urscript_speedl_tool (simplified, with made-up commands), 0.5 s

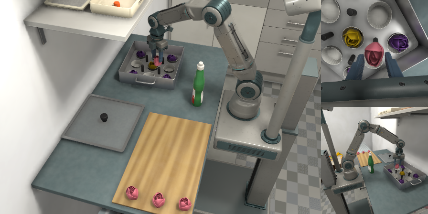R -20 1016 1398, 0 100 0, 70 0 -72, 41. Base. Camera 2118, 0 70 71, 100 0 0

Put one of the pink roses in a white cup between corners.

speedl(in_tool([0.153, -0.170, -0.001, 0.00, 0.01, 0.00]), a=5)
rq_move(163)
set_base([0.000, 0.000, 0.000])
